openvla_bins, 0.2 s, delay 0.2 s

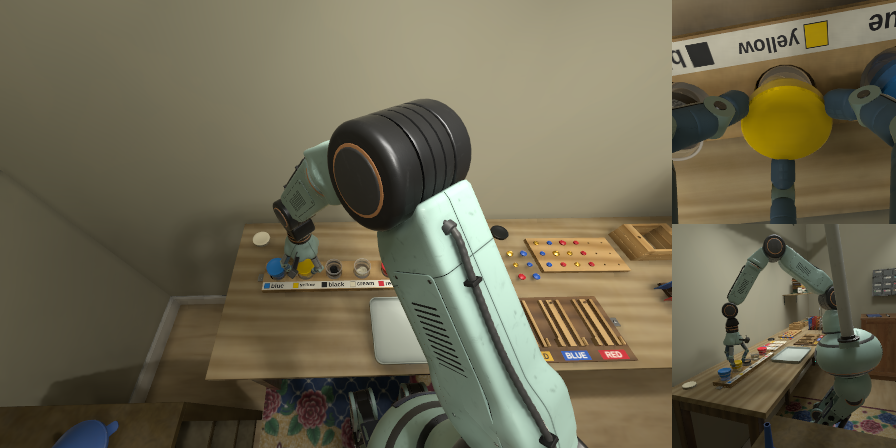R -93 122 751, -1 61 79, -79 -49 38, 51, tips 0 -33 145, 30 19 146, -29 16 145. Base. Camera 734, 0 -62 -79

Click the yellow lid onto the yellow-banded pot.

128 130 131 128 128 128 81 128 108 135 152 143 139 103 141 139 128 128 128
